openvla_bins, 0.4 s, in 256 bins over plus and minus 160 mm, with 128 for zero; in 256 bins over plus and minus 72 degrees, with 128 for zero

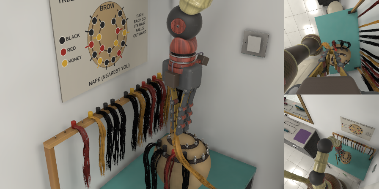R 99 81 873, 0 90 44, -69 -32 65, 12. Base. Camera 1543, 0 -89 -45

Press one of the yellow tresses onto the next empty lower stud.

167 162 155 128 92 110 0 128 128 128
